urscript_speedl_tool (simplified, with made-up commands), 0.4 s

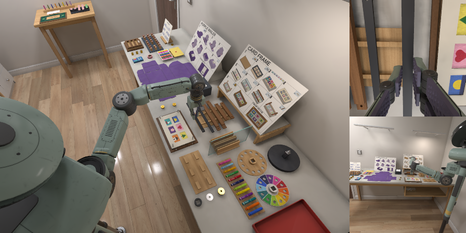R 85 844 703, 0 100 1, -94 0 -35, 15. Base. Camera 920, -3 77 63, 100 4 0

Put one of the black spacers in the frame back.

speedl(in_tool([0.019, 0.139, 0.004, 0.00, 0.01, -0.05]), a=5)
rq_move(236)
set_base([0.000, 0.000, 0.000])
